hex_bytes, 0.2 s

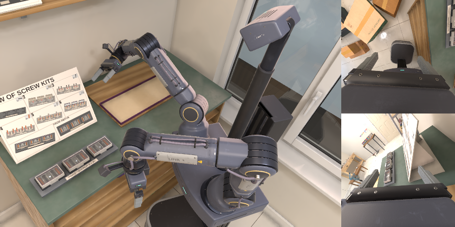R -234 920 1096, -50 37 -79, -60 50 62, 110. L -15 816 458, 0 100 0, -35 0 94, 110. Base. Camera 1135, 9 71 70, 99 -13 0

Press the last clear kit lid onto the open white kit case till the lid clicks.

7F77E97F5800800800005803804801800800800000800800800
